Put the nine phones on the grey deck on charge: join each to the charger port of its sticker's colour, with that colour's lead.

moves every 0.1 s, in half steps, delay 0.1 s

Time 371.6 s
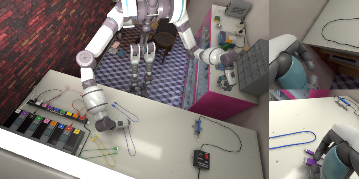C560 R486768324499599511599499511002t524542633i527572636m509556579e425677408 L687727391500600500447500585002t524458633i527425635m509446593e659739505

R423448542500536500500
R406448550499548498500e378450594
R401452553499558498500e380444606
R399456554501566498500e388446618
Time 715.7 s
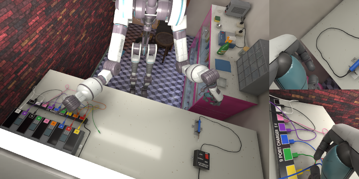C560 R385752357491599492457503590006t524540633i526577635m509554592e470718426 L649727356500600500416500554003t524459633i527425635m509445593e627745459

R532528572506580498500e570430441
R533534580506584498500e551430449
R534540584504586501500e538436459
R533544580504574501500e526456475
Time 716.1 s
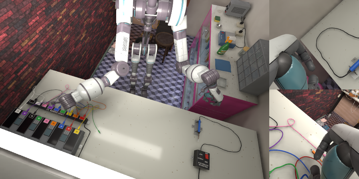C560 R392758373490599499514503599006t524540633i526577635m509554592e483705415 L650728356500600500416500554003t524459633i527425635m509445593e627745459

R527542567504556499500e515478489
R520538550504536499500e510498497
R515530535504520499500
R510520518
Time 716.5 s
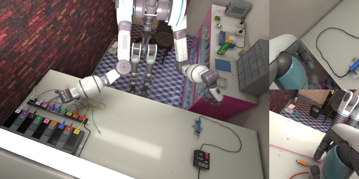C560 R396765386490599503548502588006t524540633i526577635m509554592e485703414 L649728356500600500416500554003t524459633i527425635m509445593e627745459

R502508508502502499500
hold
hold
R500504500
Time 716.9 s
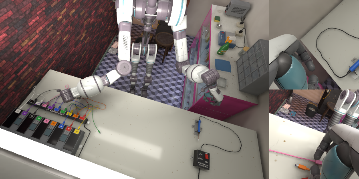C560 R397768388491599505551501586006t524540633i526577635m509554592e486704415 L649727356500600500416500554003t524459633i527425635m509445593e627745459

R492516502t500501500i500499500
R485530507
R483540507
R487538504
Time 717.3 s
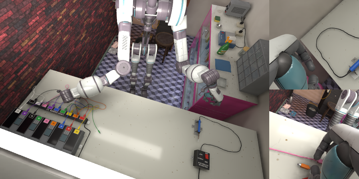C560 R396771389491599505551500586005t524540633i526576635m509554592e484705416 L650728356500600500416500554003t524459633i527425635m509445593e627745459

R492530502
R501522502
R502512501
hold
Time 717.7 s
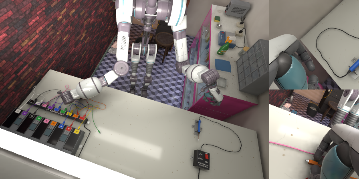C560 R394778390491599505551500586004t524540633i526576635m509554592e481707417 L649727356500600500416500554003t524459633i527425635m509445593e627745459

hold
hold
Ri500499501
Rt500504501i500496501
hold
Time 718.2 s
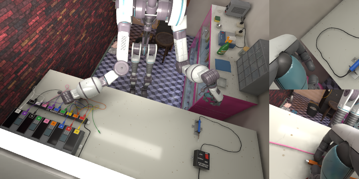C560 R394778390491599505551500586004t524540633i527575635m509554592e481708417 L650728356500600500416500554003t524459633i527425635m509445593e627745459

Rt500504500i500495500
Rt500503500i500495500
Rt500503500
Rt500500499i500499499
